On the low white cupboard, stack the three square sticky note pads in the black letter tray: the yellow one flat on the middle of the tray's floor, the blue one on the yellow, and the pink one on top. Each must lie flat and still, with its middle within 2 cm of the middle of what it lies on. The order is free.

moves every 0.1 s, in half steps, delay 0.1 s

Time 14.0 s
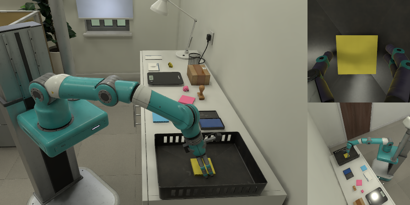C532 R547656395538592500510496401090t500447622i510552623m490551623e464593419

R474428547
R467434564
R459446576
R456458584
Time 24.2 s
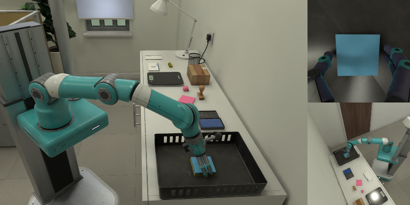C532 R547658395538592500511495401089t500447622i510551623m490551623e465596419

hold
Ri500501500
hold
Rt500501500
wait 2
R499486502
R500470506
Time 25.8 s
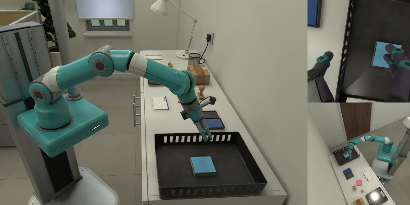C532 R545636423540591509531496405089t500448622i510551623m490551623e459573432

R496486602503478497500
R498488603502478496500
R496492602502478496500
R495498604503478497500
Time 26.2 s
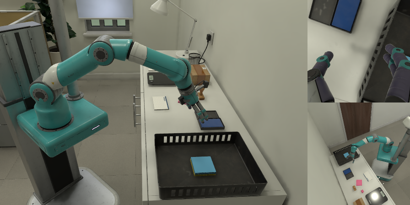C532 R545634446541590516546495411089t500448622i510551623m490551623e458568441

R497500605503478499500
R498504603503476499500
R498508603503476497500
R498510603502478494500
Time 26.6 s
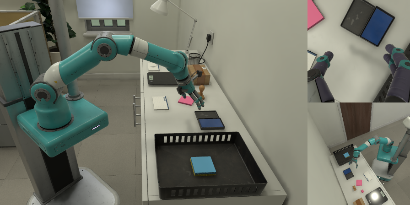C532 R544635468538589524560496420089t500448622i510551623m490551623e458569450

R498514603502478496500
R500518602503476497500
R501522600503476497500
R500528598502476496500
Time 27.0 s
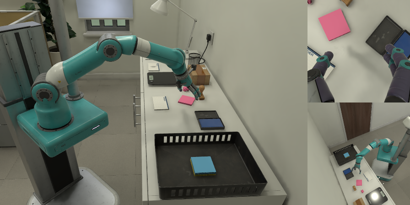C532 R543638488536588531571495430089t500448622i510551623m490551623e460572457

R502538594502476496500
R505544582504478495500
R506544559503484497500
R506536533501492498500
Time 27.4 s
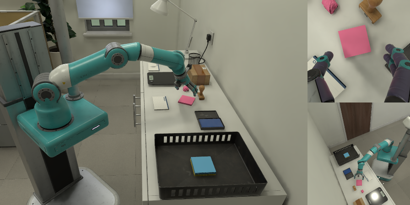C532 R544646507532587538582494443089t500448622i510551623m490551623e463583466

R505522513501496498500
hold
hold
hold
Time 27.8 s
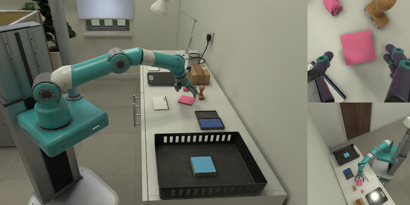C532 R544650510532586539583494445089t500448622i510551623m490551623e465590468

R503516503
R506532507
R509546510
R511550511
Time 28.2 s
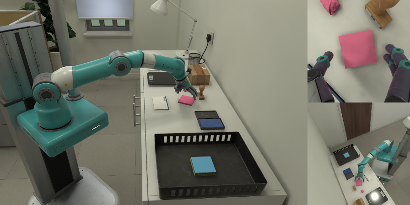C532 R545655511532587539583494445089t500448622i510551623m490551623e465593468

R507538509
R504524506
hold
R502504501
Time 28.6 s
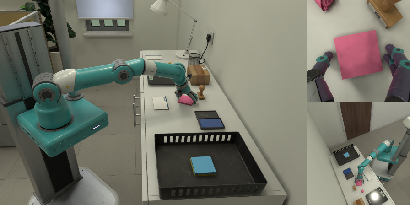C532 R546661513532586539583494445089t500448622i510551623m490551623e467603469

R502504501500502500500
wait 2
Rt500505501i500497500m500496500
Rt500506501i500496500m500495500
Ri500496500
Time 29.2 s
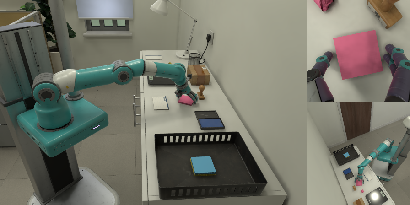C532 R547662513532586539583494444089t500447622i510551623m490551623e467604469

Rt500505500i500496500m500495500
Rt500505500i500496500m500495500
Ri500496500m500495500
Rt500505500i500496500m500495500
Ri500495500m500495500
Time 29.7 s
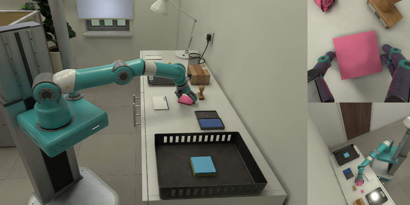C532 R547662513532586539583494444079t500451622i510545623m490544623e467604470

Rt500505500i500495500m500494500
Rt500500501i500495500m500499500
Ri500495500
Ri500495500
Ri500495500
Ri500495500
R500504500i500495500
Ri500495500
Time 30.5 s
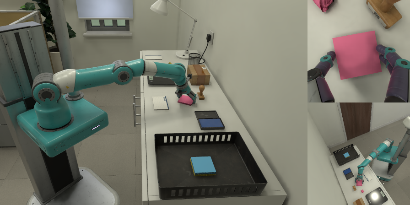C532 R547662513532586539583494444071t500453622i510533623m490542623e467604469

Ri500499500
Rt500509500i500496499m500495500
Rt500516500i500492499m500490501
Rt500521499i500487498m500486500
R500502500
R500492500i500485498m500485500
R501476498
R500454496
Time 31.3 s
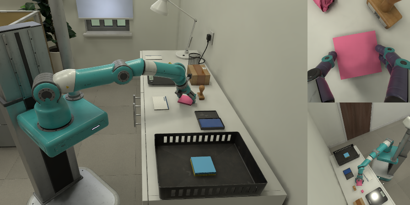C532 R547661513532586539583494444069t500455622i510534623m490542623e467602469

R499440493
R499444491i500495499m500482499
R499460491
R500478494
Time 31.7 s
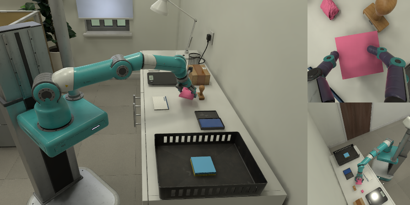C532 R547649511532586539583494444060t500458622i510520621m490545623e466596468

Rt500514499m500479499
hold
hold
R498484490500506500500
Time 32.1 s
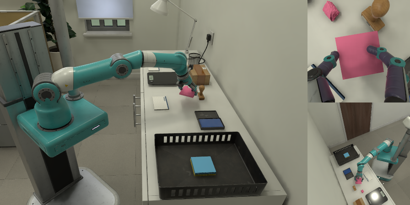C532 R547648511532586539583494444060t500459622i510520621m490545623e466596468

R497466477500516500500
R493456449500526500500
R491456423500532500500
R490462405500534500500
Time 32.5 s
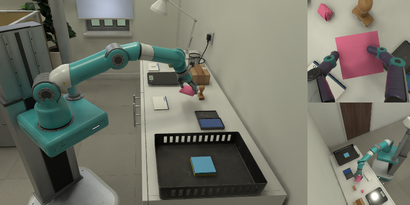C532 R546639500539586533572494431059t500459622i510520621m490545623e462579464

R491470398499532502500
R492476395499532502500
R490482394497532501500
R491486392498530499500
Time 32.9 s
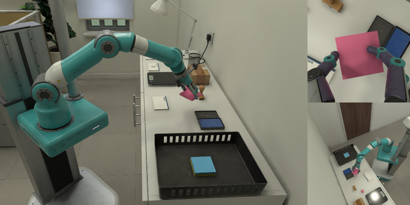C532 R545634481545586524556494417059t500459622i510520621m490545623e457569457

R493490393500528500500
R493494393499528502500
R493498393499528502500
R495500394497528501500
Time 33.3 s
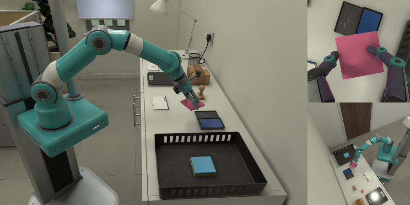C532 R543633454549586513535495406059t500459622i510520621m490545623e453562446

R496504392497528501500
R495508394500526500500
R497512394500526500500
R498516395498526499500
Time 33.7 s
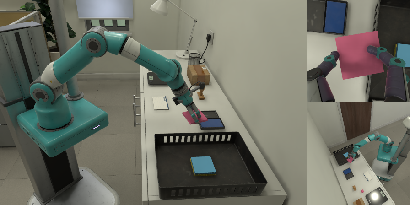C532 R542634434550586504518495402059t500459622i510520621m490545623e452562440

R501522394498524499500
R502528397500524500500
R502538401500522500500
R506550409497516501500
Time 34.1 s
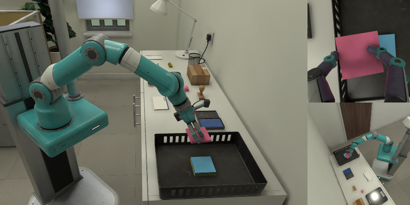C532 R543640409550586494498495400059t500459622i510520621m490545623e455568429

R510560420497510501500
R512560444
R511552468
R510536487
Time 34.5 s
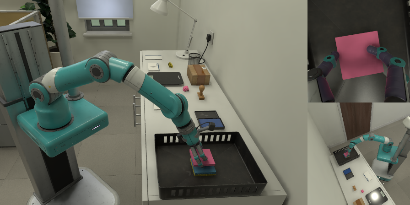C532 R545651396549587492494494400059t500459622i510520621m490545623e459577423

R507524494
R503512499
hold
hold
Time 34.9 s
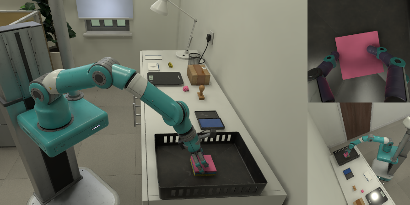C532 R546656395549587491494494400059t500459622i510520621m490545623e461582421

hold
Rt500510500m500484500
R500500500t500503500m500495500
Rt500499500i500501500m500501500
Rt500498500i500502500m500502500
Rt500497500i500504500m500503500
Rt500496500i500505500m500504500
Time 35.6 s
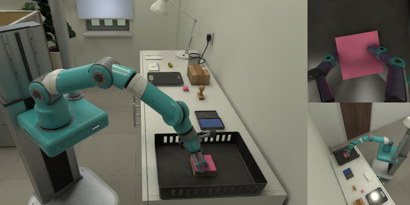C532 R546656395549587491494494400063t500457622i510521621m490548623e461582421

Rt500489500i500522502m500511500
Rt500485500i500532502m500514500
Rt500490500i500529501m500510500
Rm500502500
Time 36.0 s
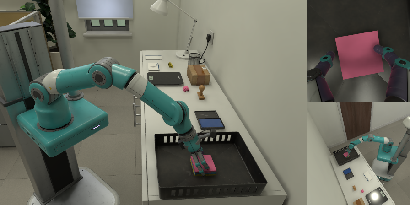C532 R546656395549587491494494400093t500445622i510544624m490560623e461582421

Rm500496500
Rm500495500
hold
Ri500501500
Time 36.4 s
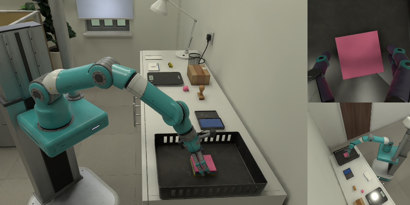C532 R546656395549587491494494400098t500443622i510555623m490557623e461582421

R500498500
R500486500
R500472500
R495450502
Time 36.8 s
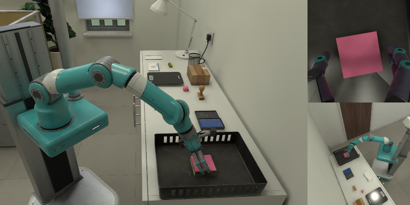C532 R546653395549586491494494400099t500443622i510556623m490556623e460580422

R488430504
R477416508
R467410512
R456416516
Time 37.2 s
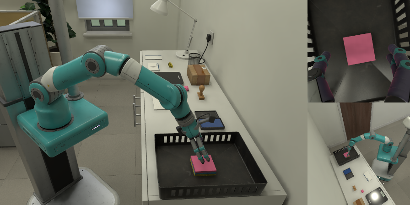C532 R543638396550586491494493400099t500443622i510556623m490556623e456572423

R452428517
R457448514502500501500
R468468510
R482484506
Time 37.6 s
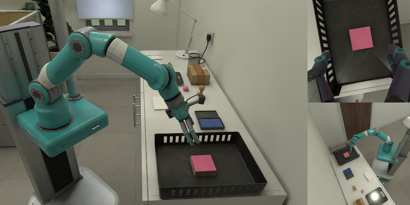C532 R533625400550586491494494400099t500443622i510556623m490556623e447559427

hold
hold
hold
hold
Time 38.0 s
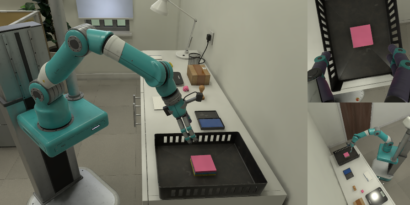C532 R532623400550586492494494400099t500443622i510556623m490556623e444556427

hold
hold
hold
hold
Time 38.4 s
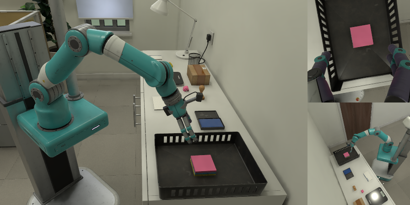C532 R532623400550586492494494400099t500443622i510556623m490556623e444557427

hold
hold
hold
hold
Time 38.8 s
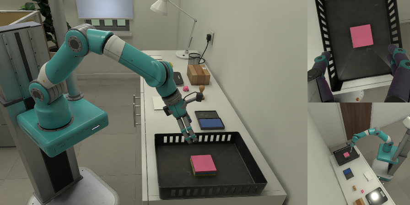C532 R532623400550586492494494400099t500443622i510556623m490556623e445557427

done
